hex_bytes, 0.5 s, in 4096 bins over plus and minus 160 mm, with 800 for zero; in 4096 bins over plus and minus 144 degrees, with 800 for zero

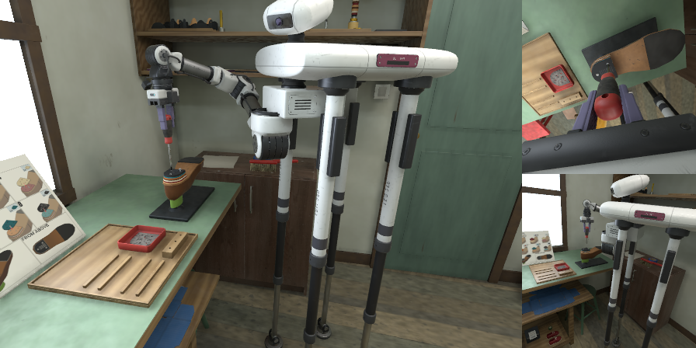R -322 196 1009, 4 100 -1, 33 -1 95, 31. Base. Camera 521, 1 35 94, 100 -2 0

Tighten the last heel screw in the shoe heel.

7FA80B7B47F880175DCC0800800800
